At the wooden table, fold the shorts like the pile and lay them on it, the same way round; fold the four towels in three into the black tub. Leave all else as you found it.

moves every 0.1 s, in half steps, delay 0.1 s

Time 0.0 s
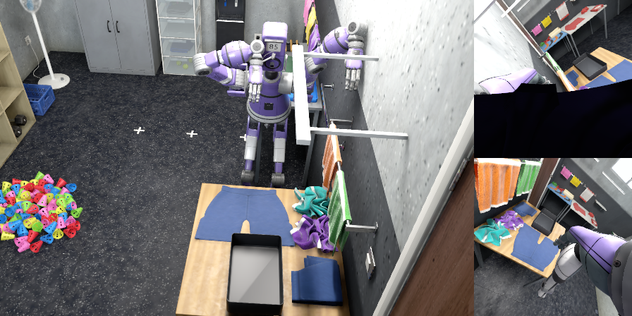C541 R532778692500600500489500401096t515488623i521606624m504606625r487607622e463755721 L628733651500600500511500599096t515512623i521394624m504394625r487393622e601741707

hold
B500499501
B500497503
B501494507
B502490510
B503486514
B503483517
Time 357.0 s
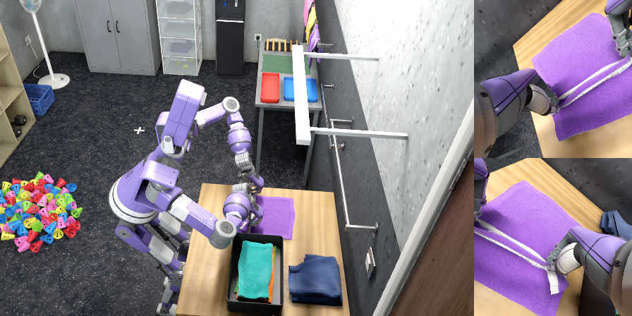C541 R528893586476597503596524490000t513538624i522550626m503551625r487547622e494830515 L530893632476597502403476510000t515463626i522447626m509449626r487453622e497803697

R496500500499500494500t504517493i498495497m501503499r499511501 L498500501499500494500t502480491i499503498m496501497r499489501
R496500500499500494500t502490499i499517501m501516500r499521501 L497500502499500494500t500508499i500486500m498480501r499478501
R497500499499500494500t502477501i500527501m501525500r500527500 L497500502499500494500t500522500i500479500m501476500r500471501
R497500499499500494500t503474501i500524499m501523500 L497500499499500494500t500526500i500481499m501480499r501481499
R496500500500500493500t501483500m501513500r501511499 L497500499500500493500t500517500i500486499m500489499r501490498
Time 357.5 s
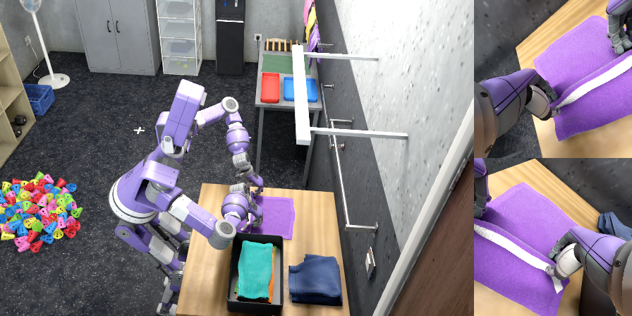C541 R527893586481598502598519489038t515521625i521574627m504574625r487574623e494831514 L529893632481598501402481511037t515479625i521428626m504427626r487425623e496805698

R497500502500500493500t500495500i500504499m500503500r501504499 L497498499500500493500t500505499i500494499r501497499
R498500501499500494500 L497500499499500494500i500498500m500498500
R497498502499500494500i500499500 L497500499499500494500
R496500500499500494500t500501500 L497500502499500494500
R496500500499500494500e502496499 L498498501499500494500
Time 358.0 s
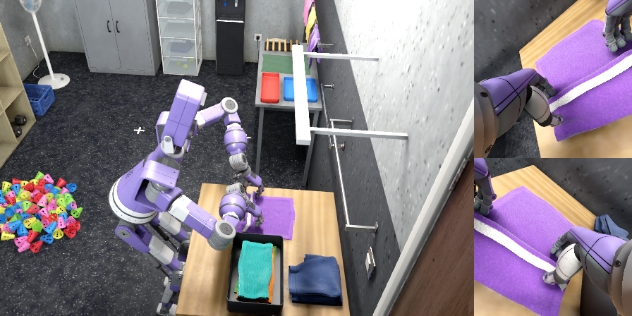C541 R526892586488599501599513489046t515516625i521578625m504577625r488578622e493832514 L529892632488599501401487510047t515484624i521423625m504423625r488422622e494806699

R496500500500500493500 L497500499500500493500
R497498502500500493500 L497500499500500493500
R497500499499500494500 L496500500499500494500
hold
hold
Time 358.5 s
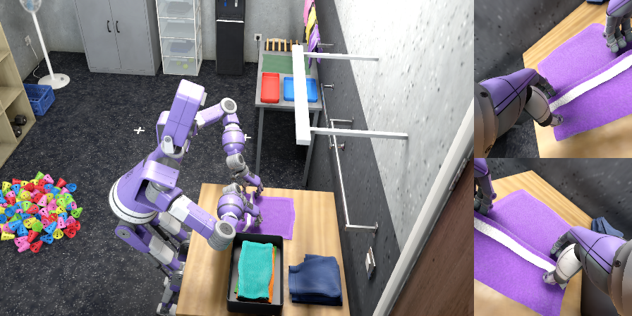C541 R526892586493600501599507489046t515516625i521577625m504577625r488578622e493832514 L528892632493600500401493510047t515484624i521423625m504422625r488422622e493807700

hold
R498504497499500494500 L500504500500500493500
R498508492499500487500 L500508500499500487500
R496512489499500482500 L502512499499500482500
R495512487497500479500 L508512498499500478500
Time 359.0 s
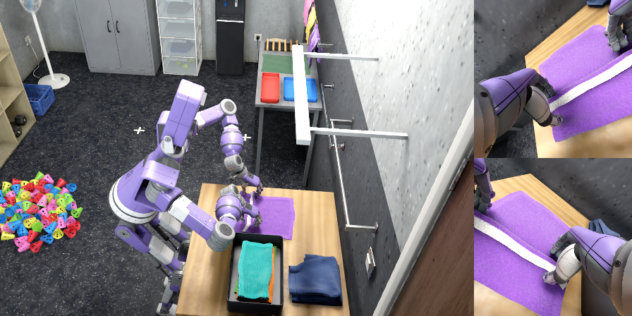C541 R526894585501600500599499489046t515516625i521577625m504577625r488578622e492833513 L529894632501600500401501510047t515484624i521423625m504422625r488422622e492810701

R502508487498500480500 L514510496498500480500
R509504488499500487500 L519504496497500488500
R522502487 L527502496499500494500
R531502486501500497500e502488492 L535500496
R536500486501500497500e503486494 L536500495501500497500
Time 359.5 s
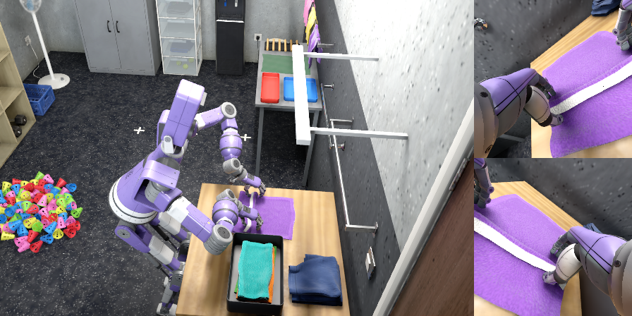C541 R530895581511599499599488489046t515516625i521577625m504577625r488578622e490834510 L535895631511599499401512510047t515484624i521423625m504422625r488422622e493813699

R531500489499500498500e501490495 L535498496
R531496489499500498500e501490497 L535496496499500498500
R531496489499500498500e502490496 L533496497499500498500
R532494491 L532494495
R530492492 L530492496
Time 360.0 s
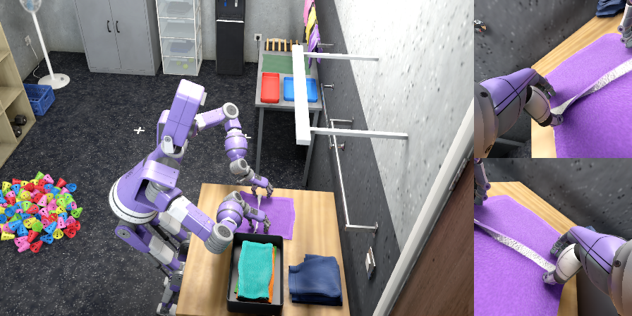C541 R538894578513599498599487489046t515516625i521577625m504577625r488578622e491831510 L544894630513599499401513510047t515484624i521423625m504422625r488422622e496812697

R528488493501500502500 L531488498501500502500
R528486493502500503500 L529486497500500504500e511480491
R526482494500500504500 L527484496500500504500e514478487
R524482493500500504500 L525482495500500504500
R519486496 L520486498
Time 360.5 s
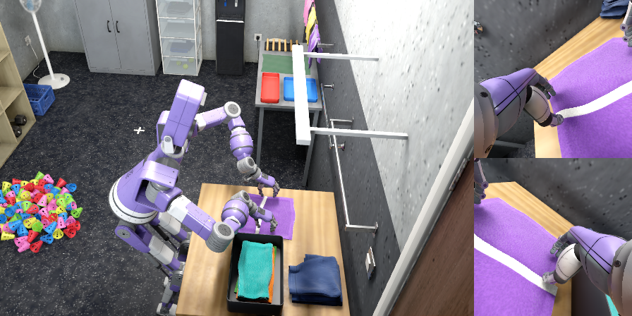C541 R545890576510600499599490489046t515516625i521577625m504577625r488578622e492828509 L552891629510600499401510511047t515484624i521423625m504422625r488422622e499808694

R514488496501500502500 L513488499
L506494499501500502500
hold
R500500500 L500500500500500500500
hold
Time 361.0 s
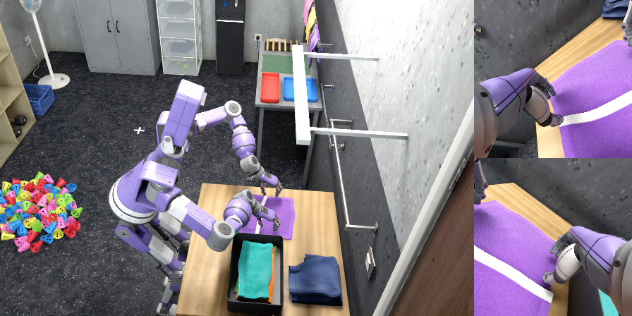C541 R547889576509600499599491489046t515516625i521577625m504577625r488578622e492827509 L553889628509600499401509511047t515484624i521423625m504422625r488422622e500807693

R503500501t500503500i500498500m500497500r500497500 L503500501t500497500i500503500m500502500r500503500
R512500497499500503500t500505500i500495500m500495500r500495500 L513498499t500495500i500505500m500505500r500505500
R523498496t500505500m500495500r500495500 L524498498499500503500t500495500r500505500
R538496494500500504500t500505500i500495500m500495500r500495500e510486508 L537498497500500504500t500496500i500505500m500505500r500505500
R548498491500500504500t500501500i500499500m500499500e512484512 L548498495501500506500t500496500i500504500m500504500
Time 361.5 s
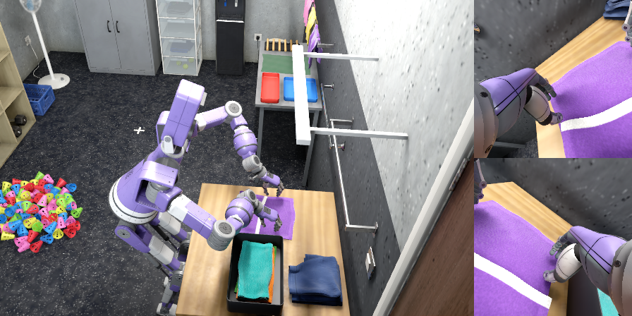C541 R552889575507600499599493489035t515521625i521572625m504572625r488572622e494825510 L558889628507600499401507510036t515479624i521428625m504428625r488428622e501806691

R555498491500500504500t500509498i500495499m500498499e514488515 L554498494501500506500
R555502491501500506500t500502500i500498500m500499500r500499500e513492518 L556502493500500504500t500492499i500504499
R553508492t500508499i500496500m500497500 L554508494500500504500t500499500i500501500
R549516492501500502500t501516496i500491498m500494499 L548514495t500495499i500503499m500502499
R536522495501500502500t500498500i500501500m500500501 L537520497t500502501i500498501m500500501
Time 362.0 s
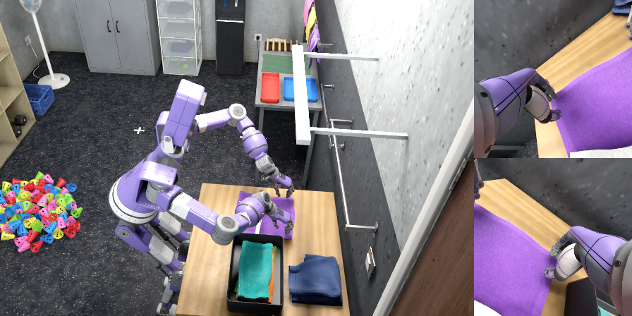C541 R566890573502600500599498489020t516531623i521566625m504568625r488570622e497824516 L572890626502600500401502511027t515474624i521432625m504431625r488430622e507806682

R526516497i500503501m500502501 L527518498500500500500m500500501e512506477
R515510498500500500500m500503501 L513510499
L504502500
hold
hold
R502502499 L502504499
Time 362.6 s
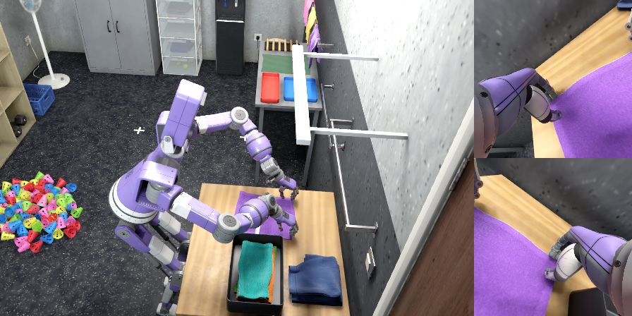C541 R569893572502600500599498489029t515525624i521569626m504569626r488570622e498825518 L576893626502600500401502511030t515475625i521431626m504431626r488430622e509807679

R504508500 L504508500
R507512500 L506512499
R507514500 L507514500
R504518500 L504516500
R502518499 L502518499
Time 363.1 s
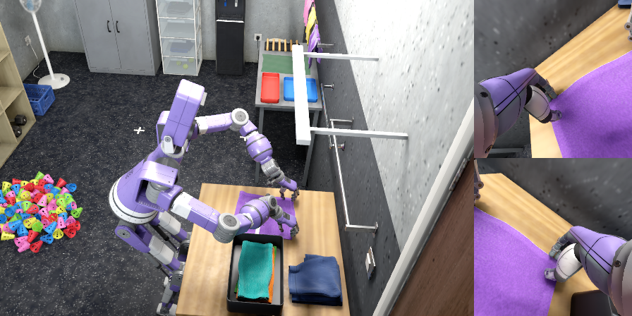C541 R571895572502600500599498489029t515525624i521569626m504569626r488570622e498827519 L577895626502600500401502511030t515475625i521431626m504431626r488430622e509809678

R500516500 L502516499
R500510500 L502512499
R500506500
hold
hold
